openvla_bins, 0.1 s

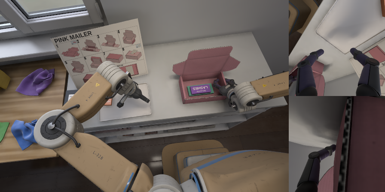R 407 -86 848, 1 -50 87, -98 18 12, 3, tips 0 -8 145, 0 12 144. L -26 -3 766, 24 19 95, -81 -51 30, 72, tips 0 45 146, 0 -44 147. Base. Camera 1559, -8 -40 -91

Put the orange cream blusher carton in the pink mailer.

128 128 128 128 128 128 0 128 128 128 128 128 128 111 131 130 128 123 115 147 128 128 128 128 128 128 128 128 128
